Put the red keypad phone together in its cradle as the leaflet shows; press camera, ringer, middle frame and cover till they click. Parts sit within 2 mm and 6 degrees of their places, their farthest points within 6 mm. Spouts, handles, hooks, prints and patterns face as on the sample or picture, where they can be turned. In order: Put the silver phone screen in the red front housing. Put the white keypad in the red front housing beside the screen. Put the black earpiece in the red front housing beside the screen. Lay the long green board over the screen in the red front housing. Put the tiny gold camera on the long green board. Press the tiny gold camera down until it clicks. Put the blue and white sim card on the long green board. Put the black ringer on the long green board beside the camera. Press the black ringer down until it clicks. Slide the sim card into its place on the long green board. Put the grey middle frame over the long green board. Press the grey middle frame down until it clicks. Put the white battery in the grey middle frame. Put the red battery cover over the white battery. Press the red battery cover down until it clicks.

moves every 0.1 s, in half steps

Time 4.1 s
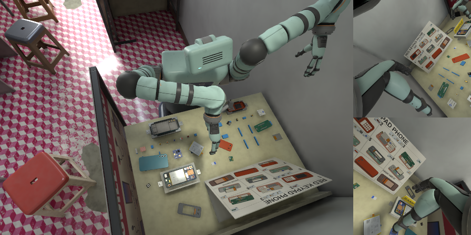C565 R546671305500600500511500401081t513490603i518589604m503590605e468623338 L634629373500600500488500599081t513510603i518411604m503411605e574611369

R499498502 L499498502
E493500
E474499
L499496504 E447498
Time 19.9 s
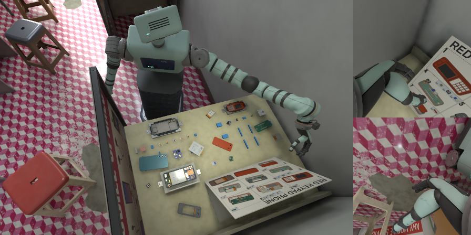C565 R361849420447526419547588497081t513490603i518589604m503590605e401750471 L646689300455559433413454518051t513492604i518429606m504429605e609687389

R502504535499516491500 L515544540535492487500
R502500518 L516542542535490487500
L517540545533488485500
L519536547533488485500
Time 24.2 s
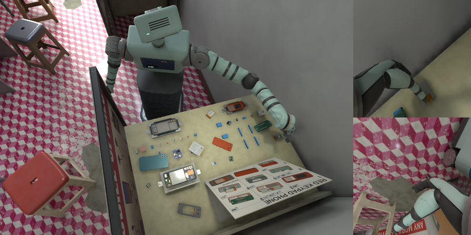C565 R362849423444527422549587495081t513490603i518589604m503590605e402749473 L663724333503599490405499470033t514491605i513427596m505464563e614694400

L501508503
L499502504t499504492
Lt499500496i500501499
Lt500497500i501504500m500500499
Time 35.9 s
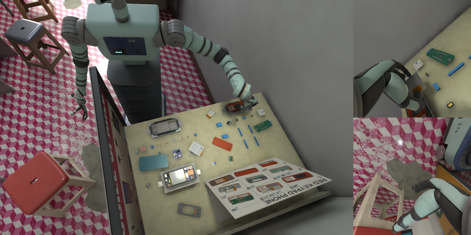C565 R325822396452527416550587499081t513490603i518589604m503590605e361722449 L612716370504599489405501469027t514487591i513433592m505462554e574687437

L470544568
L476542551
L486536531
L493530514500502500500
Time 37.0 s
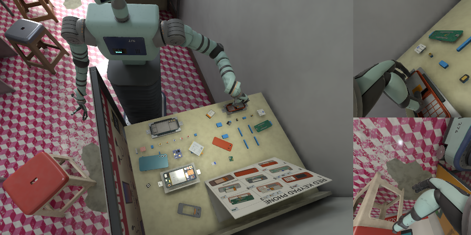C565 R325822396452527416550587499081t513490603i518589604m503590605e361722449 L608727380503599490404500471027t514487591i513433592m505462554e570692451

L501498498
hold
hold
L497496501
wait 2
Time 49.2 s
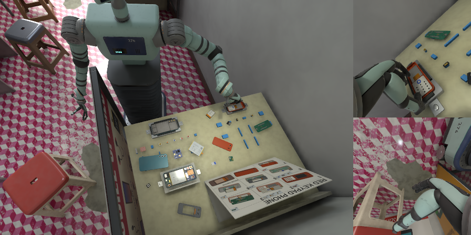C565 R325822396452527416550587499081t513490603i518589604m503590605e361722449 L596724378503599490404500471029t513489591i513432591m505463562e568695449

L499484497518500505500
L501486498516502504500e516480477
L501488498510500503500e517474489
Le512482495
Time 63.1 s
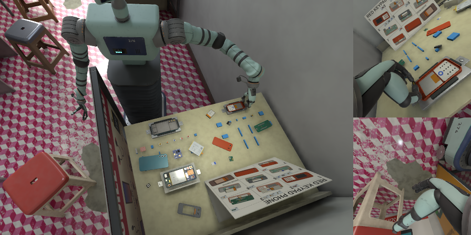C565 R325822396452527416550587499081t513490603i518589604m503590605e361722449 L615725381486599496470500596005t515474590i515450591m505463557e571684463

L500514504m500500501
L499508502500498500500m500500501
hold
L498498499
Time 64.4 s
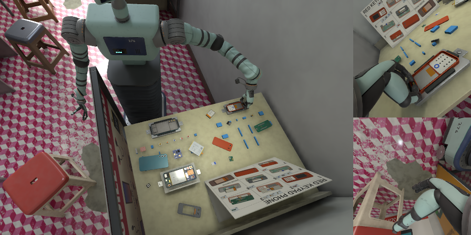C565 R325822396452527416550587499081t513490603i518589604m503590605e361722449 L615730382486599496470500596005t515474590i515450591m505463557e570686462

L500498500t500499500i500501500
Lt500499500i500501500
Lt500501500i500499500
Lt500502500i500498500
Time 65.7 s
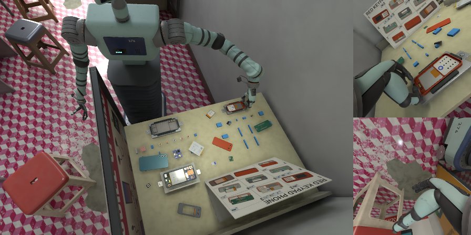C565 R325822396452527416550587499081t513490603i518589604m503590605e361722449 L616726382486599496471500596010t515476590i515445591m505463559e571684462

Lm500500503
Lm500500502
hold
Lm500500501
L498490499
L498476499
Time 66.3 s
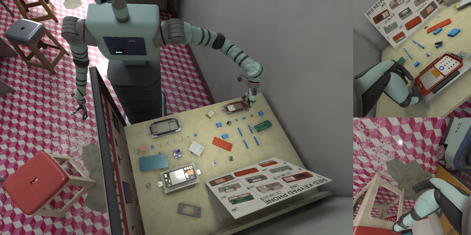C565 R325822396452527416550587499081t513490603i518589604m503590605e361722449 L617726382486599496471500596009t515476590i515445591m505463562e571684462

L497458489500496500500
L490438470500488500500
L487436460500480500500e516468490
L486452457500478500500
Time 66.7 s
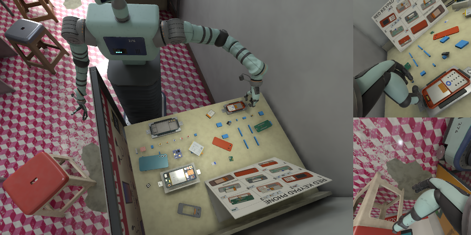C565 R325822396452527416550587499081t513490603i518589604m503590605e361722449 L615715377487599495462500593009t515476590i515445591m505463562e574677462

L489472461498482499500
L491486473498488499500
L496494487500494500500
L497496496
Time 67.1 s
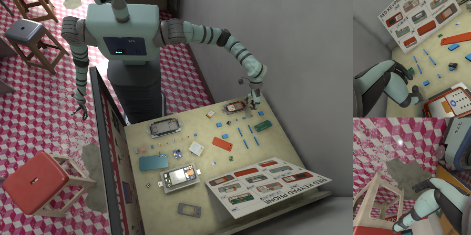C565 R325822396452527416550587499081t513490603i518589604m503590605e361722449 L614712370487599493453500589009t515476590i515445591m505463562e576675459

hold
hold
hold
B500504499
B500516494
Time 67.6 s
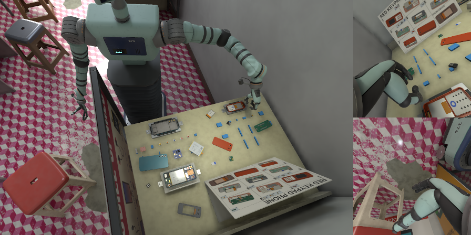C565 R326822396452527417550587499081t513490603i518589604m503590605e362722450 L614711370488599493453500588009t515476590i515445591m505463562e577675459

B499531489
B499544485
B499550483
B499549484
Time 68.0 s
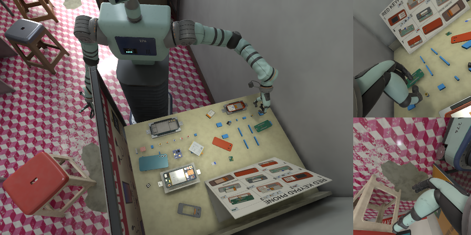C565 R341822403448527419550587497081t513490603i518589604m503590605e380722455 L628712364487599494457500590009t515476590i515445591m505463562e594675454

B499541486
B500528490
B500512496
hold
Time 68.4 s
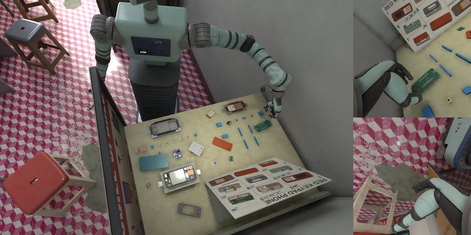C565 R353821406446527420549587496081t513490603i518589604m503590605e392723456 L639712359486599494460500592009t515476590i515445591m505463562e608674451

hold
hold
hold
hold
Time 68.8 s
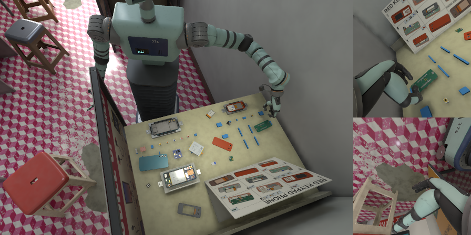C565 R352822406446527420550587496081t513490603i518589604m503590605e392722457 L638711359487599494460500592009t515476590i515445591m505463562e607675450

hold
hold
hold
L501504492501500498500t499507501i499494500
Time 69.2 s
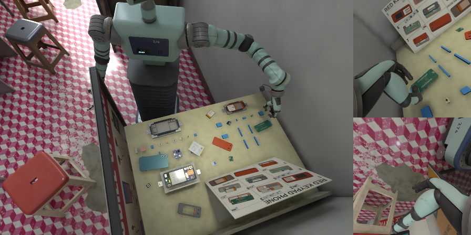C565 R352822406446527420550587496081t513490603i518589604m503590605e392722457 L638711359487599494460500592009t515476590i515445591m505463562e607675451

L507518479502498496500t498512501i498489500
L513534464502496494500t497512501i498487500
L515544454502496494500t498509500
L513544460502496494500t498505500
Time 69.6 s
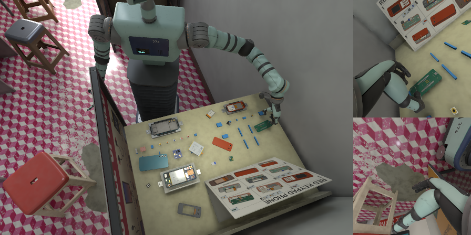C565 R353822406446527420550587496081t513490603i518589604m503590605e392722457 L641719352490599496458499591028t512488591i513432591m505463562e608677442

L507536473500498494500t500503500
L502524486
L499512497
L499504502
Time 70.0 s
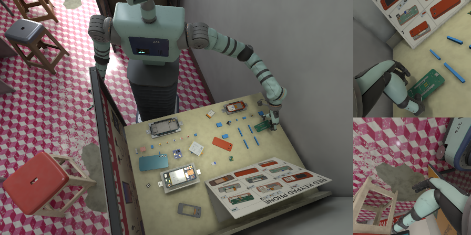C565 R353822406446527420550587496081t513490603i518589604m503590605e392722457 L642726348493600496457500590031t512491591i513431591m505463562e607681438

hold
hold
L497504501
L495516502
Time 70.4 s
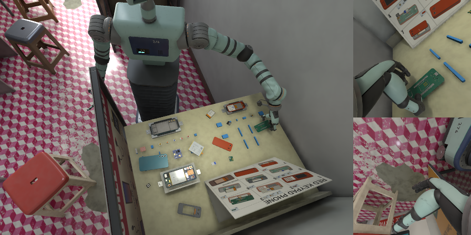C565 R352822406446527420550587496081t513490603i518589604m503590605e392722457 L642727348493600496457500590031t512491591i513431591m505463562e606681438

L495520502
L497520503
L497514503
L497508501t500498499i500502500
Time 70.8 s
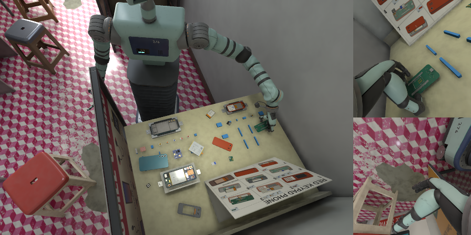C565 R352822406446527420550587496081t513490603i518589604m503590605e392722457 L642732348493600496457500590031t512491591i513431591m505463562e605684438

L499502502t500498500
L499500502
Lt501499500
hold
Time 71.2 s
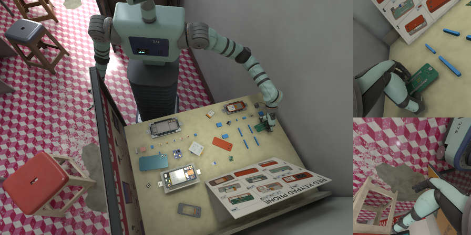C565 R352822406446527420550587496081t513490603i518589604m503590605e392722457 L642733348493600496457500590029t512489591i513433591m505463562e605684438

Lt501497500i500503500
Lt501495500i501505500
Li501505500
Lt500496500i500505500
Lt499500499i500502499
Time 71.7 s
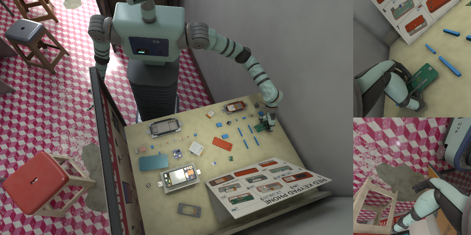C565 R352822406446527420550587496081t513490603i518589604m503590605e392722457 L642733348493600496457500590024t514486591i513436592m505463562e605684438

Lt499498499i500504499m500500497
Lt500497499
hold
Li501504499m500500497
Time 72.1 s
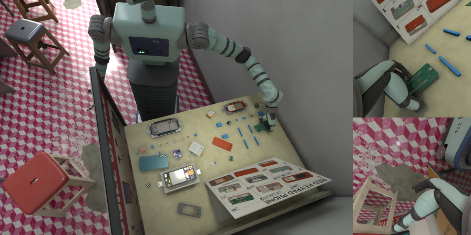C565 R352822406446527420550587496081t513490603i518589604m503590605e392722457 L642733348493600496457500590024t513486591i513436592m505463559e605684438

Lt500496499
Lm500500497
hold
L497490501m500500497
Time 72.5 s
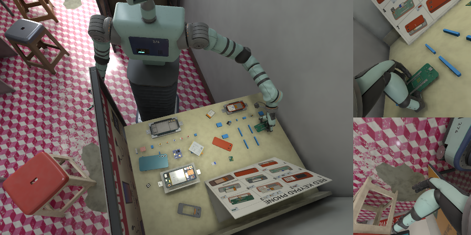C565 R352822406446527420550587496081t513490603i518589604m503590605e392722457 L642733348493600496457500590024t513486591i514436592m505463556e605684438

L497480501
L494462504
L486448513
L460450533500504500500
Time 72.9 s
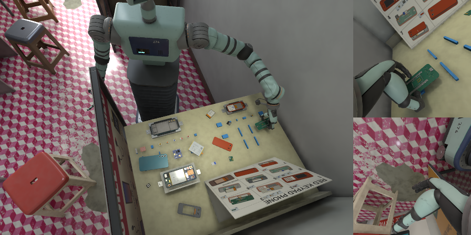C565 R353822406446527420550587496081t513490603i518589604m503590605e392722457 L639725350493600496457501591024t513486591i514436592m505463554e607680440

L434458553500508500500e496482570
L422470562500508500500e488490580
L417484567502510501500e481496581
L415496568501510503500
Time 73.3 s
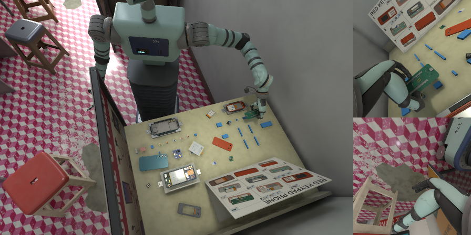C565 R352822406446527420550587496081t513490603i518589604m503590605e392723457 L622720364493600497464501593024t513486591i514436592m505463554e604678457

L417502567501510503500
L424506561500510500500
L434512553500508500500
L452520536
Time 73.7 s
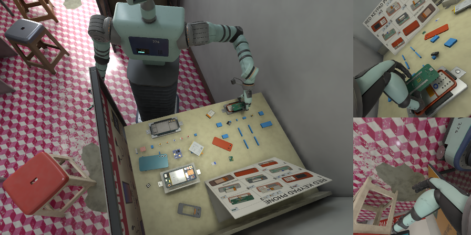C565 R352822406446527420550587496081t513490603i518589604m503590605e392723457 L607722377493600497469501595024t513486591i514436592m505463554e597679472

L473524519501504503500
L491520507
L497512501
hold
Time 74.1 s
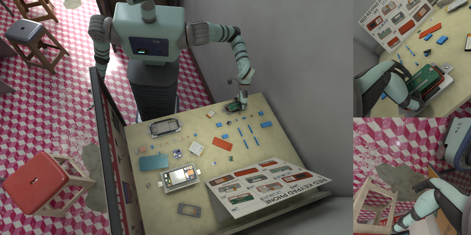C565 R352822406446527420550587496081t513490603i518589604m503590605e392723457 L605727378492600497471500596024t513486591i514436592m505463554e595681475

L500498500
hold
hold
L497508501500498500500
L497516503499496502500
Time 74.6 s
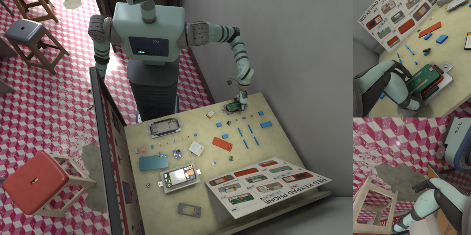C565 R352822406446527420550587496081t513490603i518589604m503590605e392723457 L604728378492600497470500595024t513486591i514436592m505463554e594682475

L497512503
L497506501
L497502501
hold
L498498499
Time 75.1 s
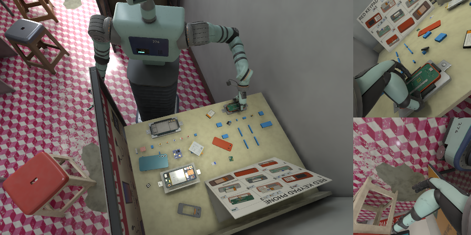C565 R352822406446527420550587496081t513490603i518589604m503590605e392723457 L604730379492600497469500595024t513486591i514436592m505463554e593684475

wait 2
Lt501497500i500504499
Lt500499500i500501500
Lt500501500i500499500
Li500498500
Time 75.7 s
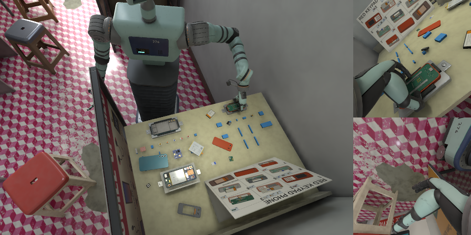C565 R352822406446527420550587496081t513490603i518589604m503590605e392723457 L604730378491600497469500595024t513486591i514436592m505463554e593684475

Lt499503500i500497500
hold
Lt499503500i500498500
hold
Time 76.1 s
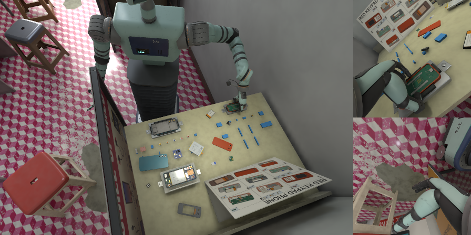C565 R352822406446527420550587496081t513490603i518589604m503590605e392723457 L604730378492600497469500595028t512489591i514433592m505463554e593684475

L499496502t500502500i500499500
L500486500t501500500m500500504
L498478499m500500505
L498478499t500499500i499500500m500500505
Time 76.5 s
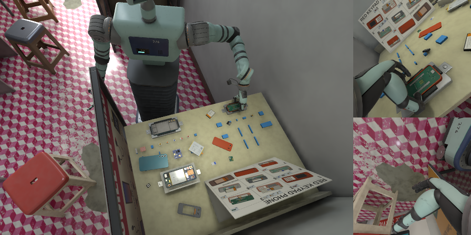C565 R352822406446527420550587496081t513490603i518589604m503590605e392723457 L604727378492600497469500595029t513489591i514432592m505463558e594682475

L498482499m500500504
Lm500500503
hold
hold
Lm500500501
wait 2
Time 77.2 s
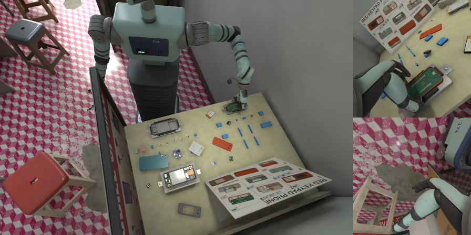C565 R352822406446527420550587496081t513490603i518589604m503590605e392723457 L604726378491600497469500595028t513489591i513432592m505464562e594681475

L502498501
hold
hold
hold
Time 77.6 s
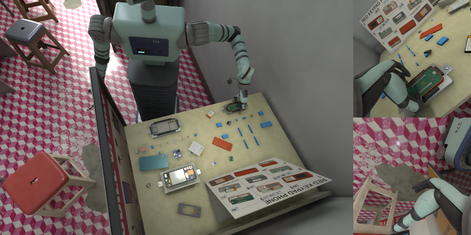C565 R352822406446527420550587496081t513490603i518589604m503590605e392723457 L604726378491600497469500595028t513489591i513432592m505464562e594681475

L504486495t501494500i501506500e504498495
L517476490t502488500i502511500e511492489
L545478476499502502500i502512500e522486473
L574484459498504504500t501492500i500505500e531490452
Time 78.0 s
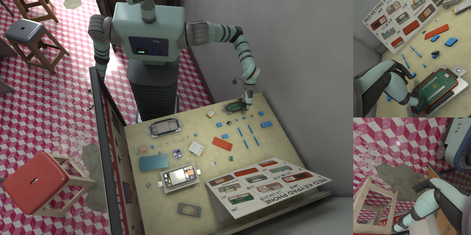C565 R352822406446527420550587496081t513490603i518589604m503590605e392723457 L611722374490599497470500595013t514479591i515443592m505464562e597679472

L585492453498504504500i500504500
L584500455498504504500t500501500i500501499
L567508465t499505499i501505498m500500499
L545514476499502502500t500503500i500501500m499500500
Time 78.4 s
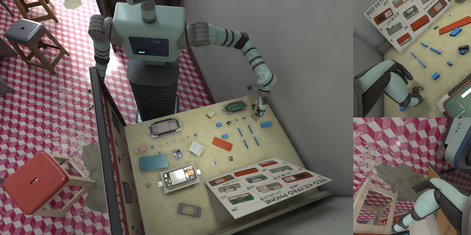C565 R353822406446527420550587496081t513490603i518589604m503590605e392722457 L628724366487599497473500596012t514479590i515446591m505464562e603679459

L521514487t500500499m500500501
L506510496t500497499i500501500m500500499
L499506502t500498500i500500501m500500501
Li500501500m500499500
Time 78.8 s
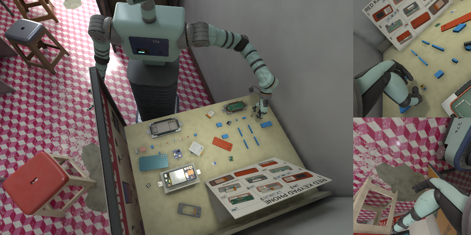C565 R352822406446527420550587496081t513490603i518589604m503590605e392722457 L629726365486599496473500596010t514477590i515446592m505464562e604680456

Lt500497500i500503499m500500499
Lt500499500i500500499m500499500
L498498499t501499500i500499500m500500501
L492504499500496500500m500500501
L487512499
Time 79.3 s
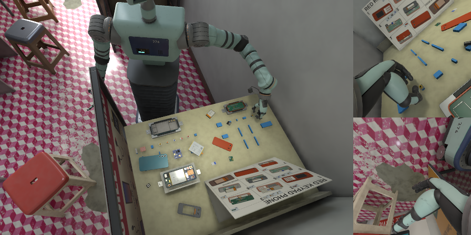C565 R352822406446527420550587496081t513490603i518589604m503590605e392722457 L629727364487599496471500596009t515476590i515446591m505463562e603681457

L489520500500496500500
L494522500
L496516498
L498508499
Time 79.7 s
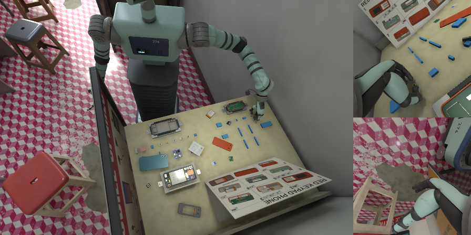C565 R352822406446527420550587496081t513490603i518589604m503590605e392722457 L627732364487599496470500595009t515476590i515446591m505463562e602683456

L499502502
hold
hold
Lt500497500i500503500
Lt500495500i501505500
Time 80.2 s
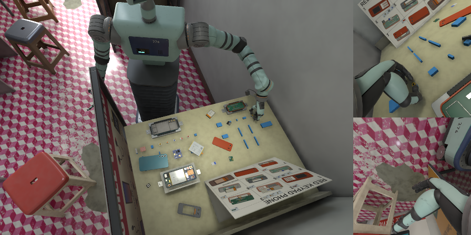C565 R352822406446527420550587496081t513490603i518589604m503590605e392722457 L628733364487599496470500595008t515475590i515446592m505463562e602684456

hold
Li501505500
Li500505500
Lt500498500i500505500
